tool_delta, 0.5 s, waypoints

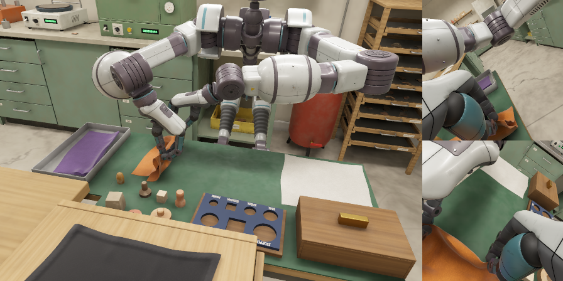R -125 502 739, -21 98 5, 95 22 -22, 0, tips 20 55 151, 29 68 154, 6 65 152. L -91 503 889, -22 97 5, 95 23 -22, 0, tips 17 -53 150, 26 -69 153, 6 -68 153. Camera 576, 1 53 85, 100 -3 0

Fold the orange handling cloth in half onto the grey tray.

R502536520490500500501t506529485i500477489m501492496 L502536520488500500500t508471486i503521491m501510495
